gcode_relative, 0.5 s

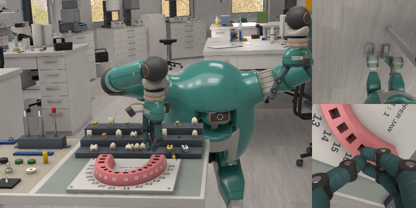R 606 -258 98, -14 -7 -99, -92 -37 15, 0, tips 0 -5 145, 12 4 146, -12 4 146. L 499 199 208, 0 0 -100, 0 -100 0, 126, tips 0 75 145, 12 -74 147, -12 -74 147. Base. Camera 1867 -270 510, -97 2 -22, 3 100 -4

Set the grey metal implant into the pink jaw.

T1 G91 G1 X-36.1 Y19.7 Z-10.5 A-8.1 B-3.7 C-25.1 S21.1
T1 M100 (thumb) 0.0 -16.3 1.8
T1 M100 (index) 0.0 15.5 1.4
T1 M100 (middle) 0.0 15.8 1.0
